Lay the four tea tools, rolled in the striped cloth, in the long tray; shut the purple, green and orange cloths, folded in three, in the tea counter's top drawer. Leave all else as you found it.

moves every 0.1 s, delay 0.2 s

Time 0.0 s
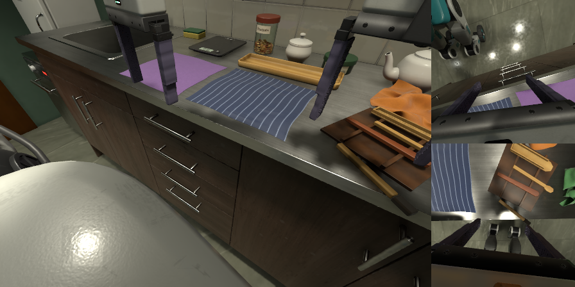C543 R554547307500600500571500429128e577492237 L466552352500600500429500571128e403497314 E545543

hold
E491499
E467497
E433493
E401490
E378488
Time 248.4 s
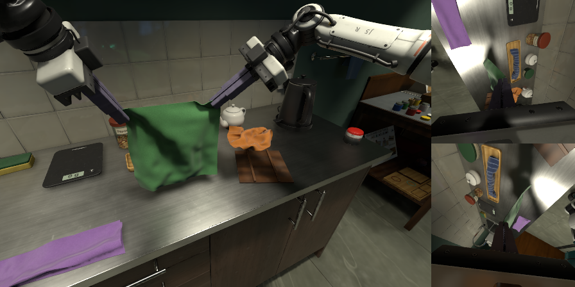C533 R498547373424565497538540417002e592517315 L449546351515586548462460583002e414489248 E475533

R494500512 L494500513 B487500500
R495500511 L494500512 B487500500
R496500511 L495500510 B488500500
R496500510 L496500509e506503506 B489500500
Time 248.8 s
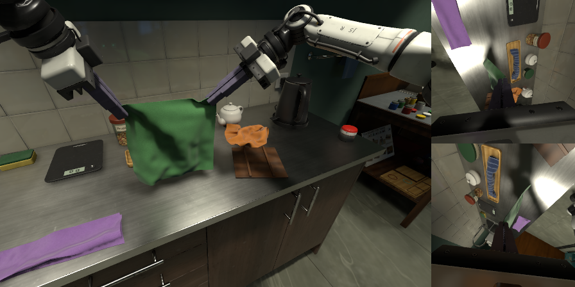C533 R495547379424565497538540417002e587517318 L447546357515586548462460583002e415493252 E475533

R495500510 L496500509 B490500500
R496500509 L496500509 B491500500
R496500507 L496500508 B492500499
R497500506 L497500506 B493500499
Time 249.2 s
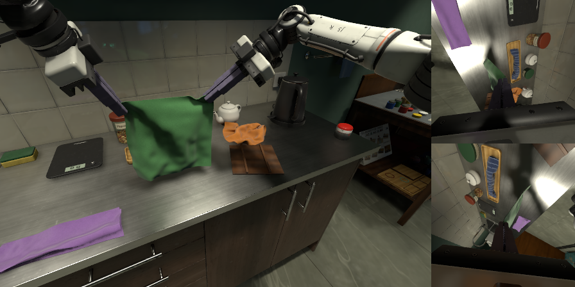C533 R494547383424565497538540417002e581517321 L445546361515586548462460583002e417495256 E475533

R498500505 L498500505 B494500500
R498500505 L498500504 B495500500
R498500504 L498500504 B496500500
R499500502
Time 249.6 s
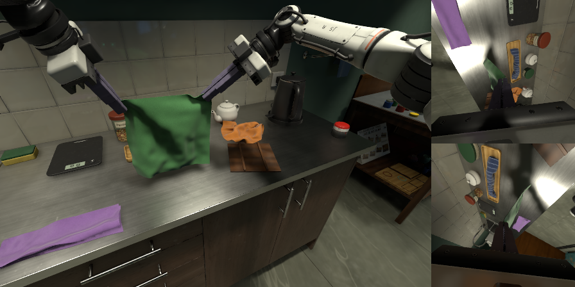C533 R492547385424565497538540417002e578517322 L444546364515586549462460583002e418496258 E475533

L499500501 B499500500
hold
hold
hold
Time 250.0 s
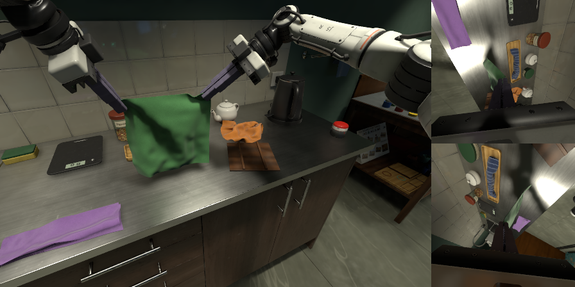C533 R492547386424565497538541417002e577517322 L443546365515586549462460583002e419497258 E475533

L500500500
hold
hold
hold
hold
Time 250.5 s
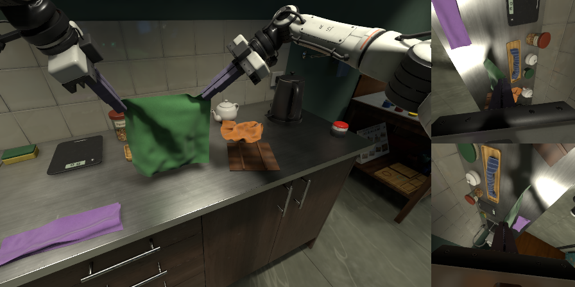C533 R492547386424565497538541417002e577517322 L443546365515586549462460583002e419497258 E475533

hold
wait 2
R500501500 L500501499
R500503499 L500503499
R501505498e502497499 L500505498e494504500
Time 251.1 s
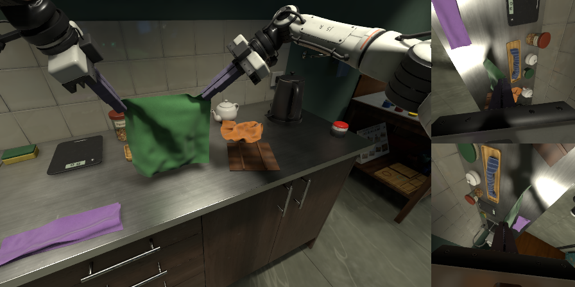C533 R492547386424565497538541417002e577517322 L443547364515586549462460583002e418497258 E475533

R501507497499500500500e502496498 L501508496499500499500e491506501
R501510496499499499500e503498498 L502511494
R502513494498499499500e504498498 L503513493498500499500
R504513491498500499500e508496496 L504514490
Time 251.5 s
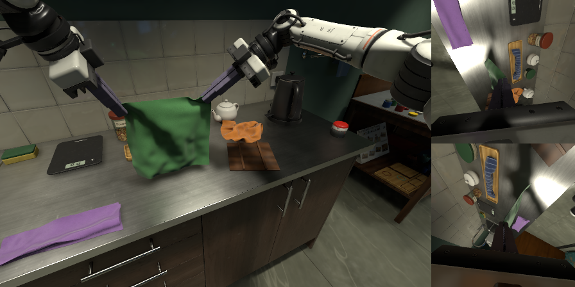C533 R492550385424565496538540417002e578516322 L444550363516586548461461583002e415498258 E475533

R506513488498500499500e511494495 L506514487497500499500
R508512484497500498500 L507512484497500499500
R508510483496500498500 L508511482496501498500
R509510482496500498500 L508510481496500498500
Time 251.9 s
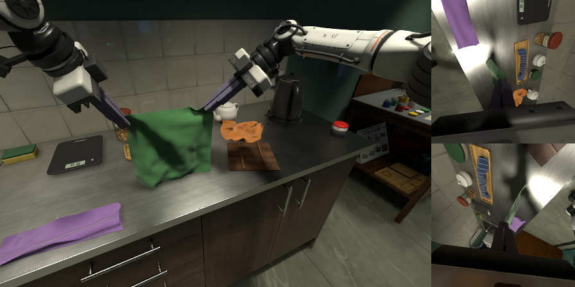C533 R495556380425566493539536415002e583514319 L446556357517588545460464585002e412498255 E475533

R509510481496499498500 L508509481496500498500
R510510480496499498500e513496492 L509509480496500499500
R510509480497500498500e513495491 L509510480496500498500e497494493
R509509481497500499500e515498491 L509510480497500498500
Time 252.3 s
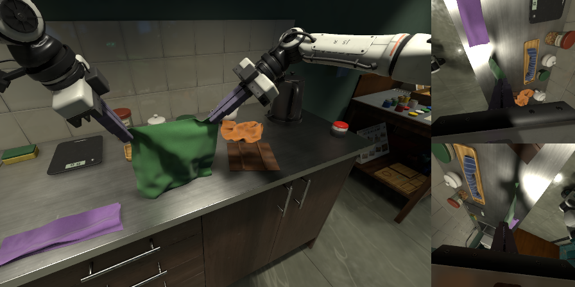C533 R498560371427568489540529413002e589514316 L450560349519590540460470586002e409496252 E475533

R509510481497500499500 L509509481497501499500
R509510481 L509510481497501499500
R509510482498500499500 L509510481498500499500
R509509481498499499500 L509509481498500499500
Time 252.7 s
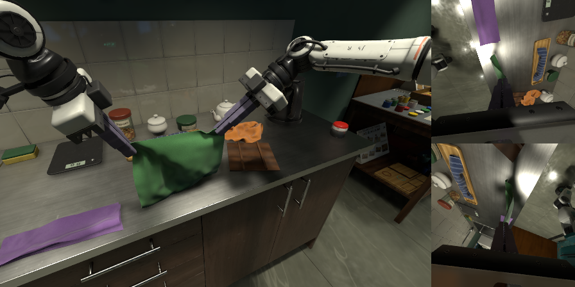C533 R502565363428568487540526412002e597514312 L454565341521591536460475588002e407494249 E475533

R509509482498499499500 L508509482498500499500
R507508485498500499500 L507508485498500499500
R506507487498500499500 L506507487
R505506489 L505506489498500499500e501496496
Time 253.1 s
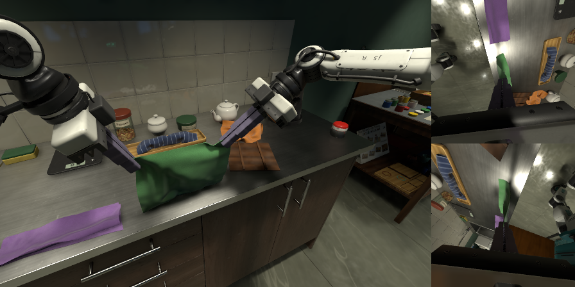C533 R506569355429569485541523411002e602515309 L458569332522591534459477588002e405493246 E475533

R504504491499500499500 L504505491e501496497
R503503494 L503503494
R502502497 L501501497
L501501499
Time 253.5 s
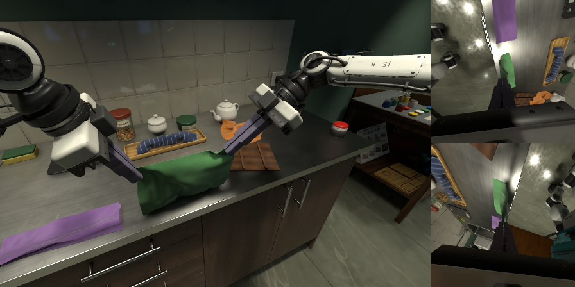C533 R508570351430569484541521411002e605516307 L459571329523592533459479589002e405492245 E475533

hold
R500500500 L500500500
hold
hold
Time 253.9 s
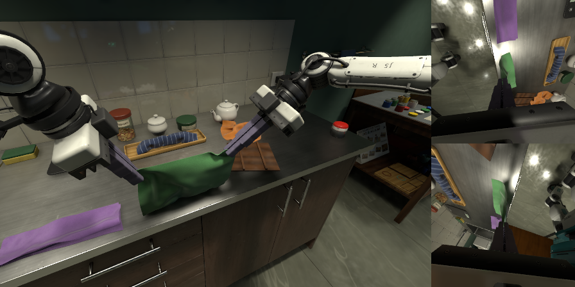C533 R508571351430569484541521411002e606516306 L459571329523592532459479589002e405492245 E475533

hold
hold
hold
R500501501 L500501501
R499502503500499500500 L499502502
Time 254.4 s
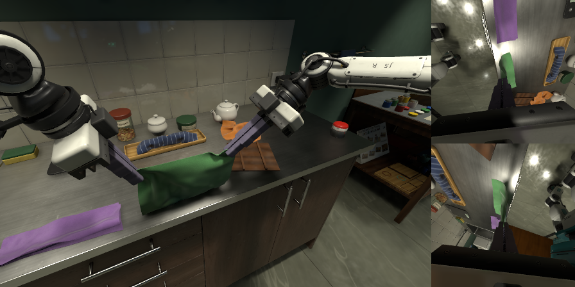C533 R508571351430569484541521411002e606516306 L459571329523592532459479589002e405492245 E475533

R498504505 L498504503501499501500
R497505507501499501500 L497506504
R495507509502499501500 L497508506501499501500
R494508512502499501500 L496510508502498501500
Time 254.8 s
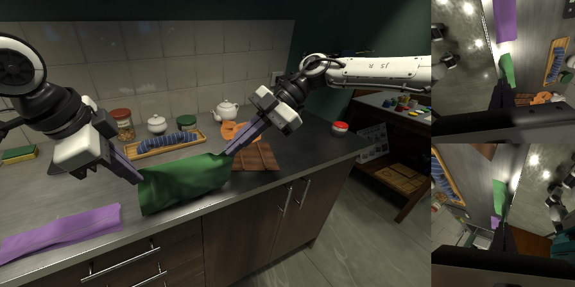C533 R507572353429569483542522412002e604517308 L459572330522592533458478588002e406492245 E475533

R493510514503498501500 L495512510503498501500
R493511515503497501500 L496513511503498501500
R493511515503498501500e484498510 L495513511503498501500
R493511515503498502500e484497509 L495513511502497501500
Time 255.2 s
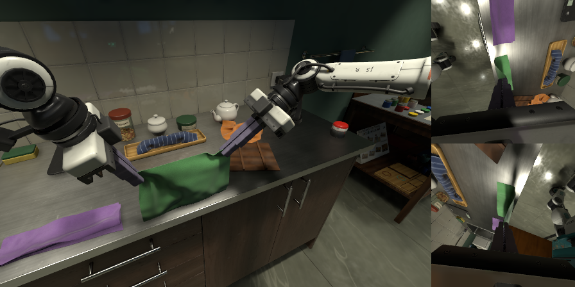C533 R505576358429569484544525414002e599518312 L457577334520591537456475586002e407494248 E475533

R492511515503498502500e482498510 L494513510502497501500
R493512515503498501500e482500510 L494513511503498502500e499508507
R493513514504499502500e485501508 L494514511504499503500e496512507
R493514514505500503500 L494514512505499503500e495512506
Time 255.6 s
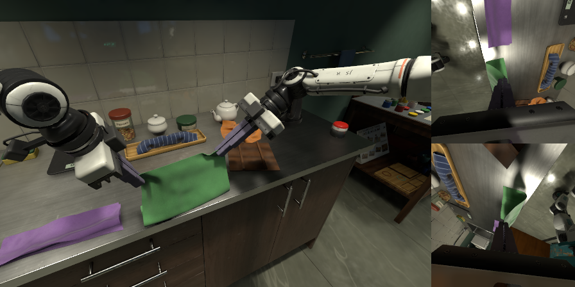C533 R501581365428567484547529417002e591517317 L455583338517590540453471584002e408496251 E475533

R493514513506500503500 L494514512506499503500e496510505
R493514513507500503500 L493515512507499503500e497509505
R493515512507500504500e495507504 L493516512507500504500e498510506
R493515512507500504500e493505504 L493515511507500504500e497512506
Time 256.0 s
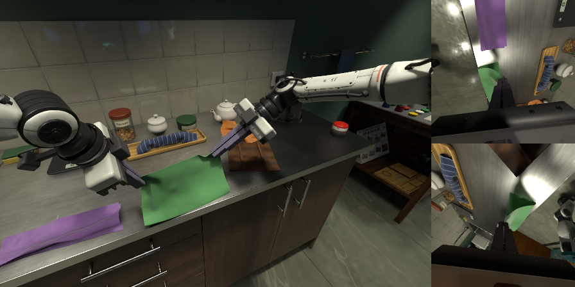C533 R498587371426566488546538420002e588520319 L452589344512587548454463580002e406501254 E475533

R494514511506501504500e494506504 L494514510506500504500e496513506
R494513510506501503500e493504504 L494512510506500503500e495514505
R495511508505500502500e490500504 L495510508505500503500e495513504
R496508506504500502500e490498503 L496508506504500502500e496511504
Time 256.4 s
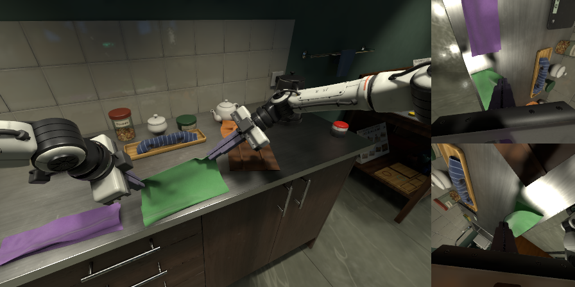C533 R495593376422562494543548424002e585522321 L449595348507583556456452576002e404507256 E475533

R498505504e493498502 L497505504503500501500e496509502
R500503503501500501500e496499501 L498503503502500501500e496508501
hold
hold
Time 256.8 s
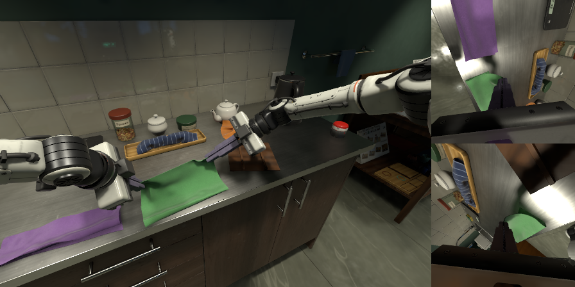C533 R494596378420560497542553426002e581521322 L448599351505580560458447574002e403511257 E475533

hold
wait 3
R500500499501500500500 L501500499
R501501498 L501500498501500501500
R502502496502500501500 L502501496502500501500
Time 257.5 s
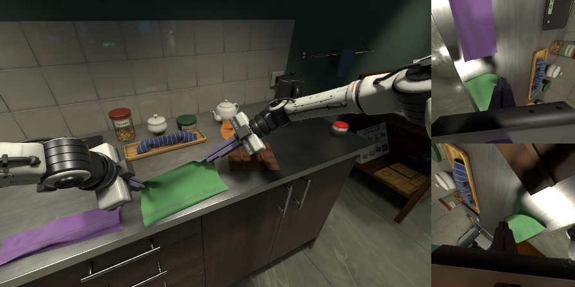C533 R494596378420560497542553426002e581521322 L447599351505580560458447573002e402512257 E475533

R504502495503500502500 L503503495503500502500
R505503493504500503500 L504504493504500503500
R506505491505500503500 L506504491505500503500
R507506490505500503500 L506505491505500503500
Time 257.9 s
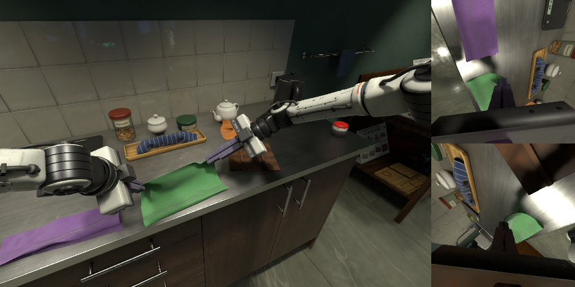C533 R495597376418558500541557429002e586522321 L449600349503577564460442571002e402512257 E475533

R507506489505500503500 L506506491505500502500
R507507489504500502500 L506507490504500502500
R506508489503500502500 L506507490504500502500
R506508490503499502500 L505508491503500502500e502506504
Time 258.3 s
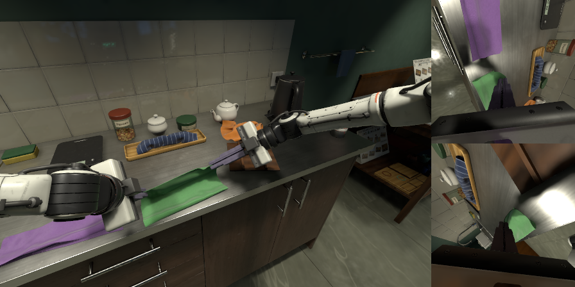C533 R498600372416555504538564433002e594525317 L451602345500573569461437567002e401515258 E475533

R507509490504500502500 L505508491503500502500
R507509489503500502500e511505494 L506507491503500502500
R507508489502500501500e508502495 L506507491502500501500
R506508490501500501500e506501496 L505507491502500501500
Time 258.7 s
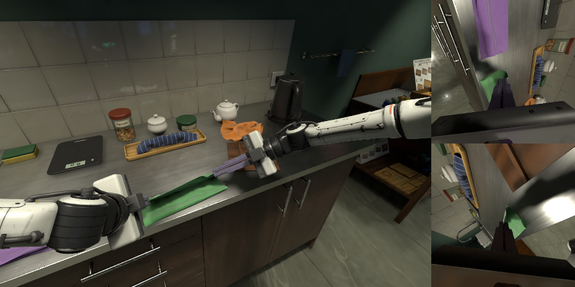C533 R501604367415552507536568436002e600528314 L453605341498569572463432564002e401518259 E475533

R505508491501500501500 L505507492
R505507492 L504506494501500501500
R504505494501500500500 L503504495
R502503496 L502503496
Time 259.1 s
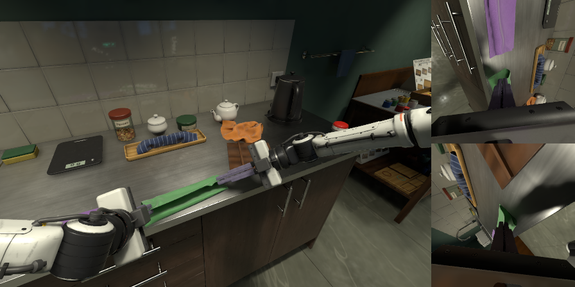C533 R503607363414550508535570438002e603529313 L456608337497567574464430562002e402521261 E475533

R501502498
Re498497501 L501501499
hold
hold
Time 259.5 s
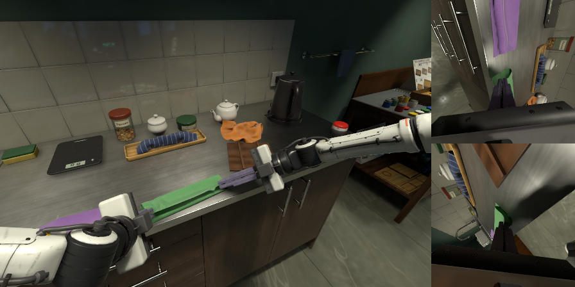C533 R504609361414550508535570438002e604530312 L457609336497567574465430562002e402521261 E475533

hold
hold
R500500500501500500512 L499500500501500500512
hold
L500500500
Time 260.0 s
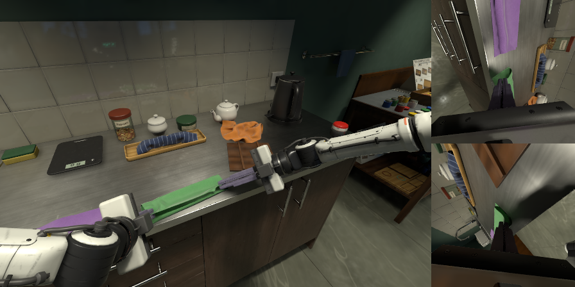C533 R504609361414550508535571439002e603529312 L457609336497566575465429561002e402522261 E475533

hold
hold
hold
hold
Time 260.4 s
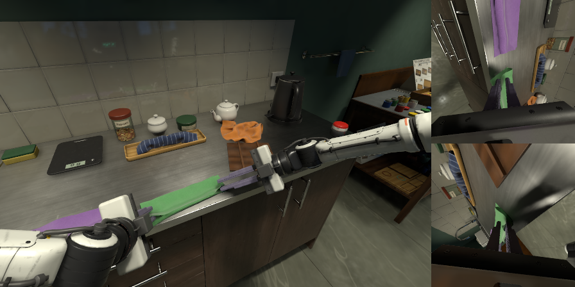C533 R504609361414550509535571439014e604529312 L457609336497566575465429561014e402522261 E475533

hold
R501499500
R502499500 L500499498
R505497499 L500496496
R507495499 L500494494
R510493499 L500492490
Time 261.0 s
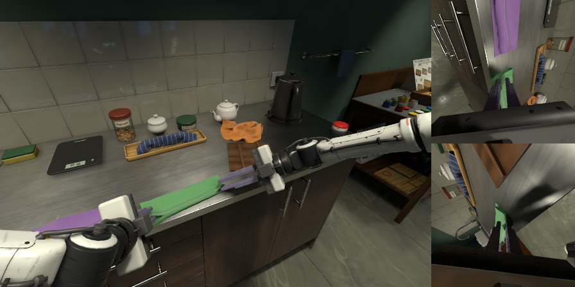C533 R505608361414550509535571439014e604529311 L457609335497566575465429561014e402521261 E475533

R513491499 L500491488
R514489499499501499500 L499491484500501500500
R513488498498503498500 L496494480501502501500e491493490
R512486497497505495500 L491498475503503501500e486498486
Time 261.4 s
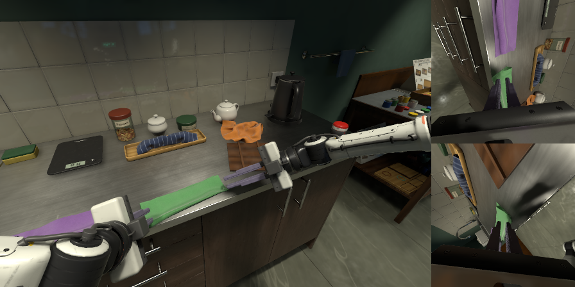C533 R510604361414551509535570438014e608527308 L456605330497566575465429561014e399519258 E475533

R511485497495507493500 L488502469504505501500e477508480
R509484498495508492500 L485506467504506501500e466523472
R508485497495508492500 L484510469505506501500e463535467
R508486497496507492500 L484515474505505501500e467544464
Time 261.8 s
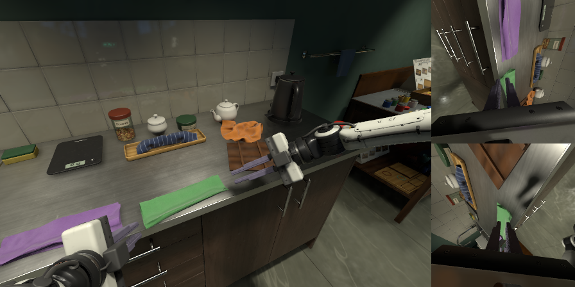C533 R515597359420559514535563431014e610516302 L451605317502562578471425560014e389522249 E475533

R507488498497505493500 L482521481505503501500e472547462
R505489498497503494500e493485496 L480527486506502501500e478548460
R503490498497502495500e486477496 L479530489506501501500e483546458
R503489498497502495500 L480530490506502501500e488540456
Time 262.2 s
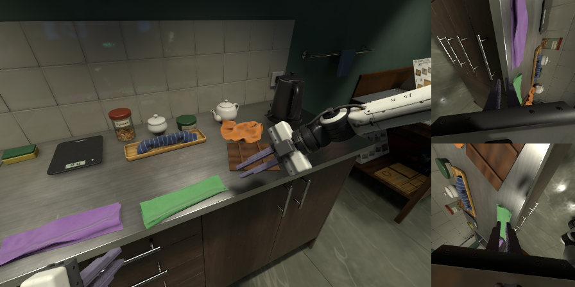C533 R518592358428568517535556425014e607505299 L444614308505555583475420555014e376542233 E475533

R503490498498502495500 L479530492506502501500e493534458
R503490497498502495500 L481528495505501502500e496528465
R503488497497502494500 L483525500504501502500e500520478
R502488498497502494500 L485521504503501501500
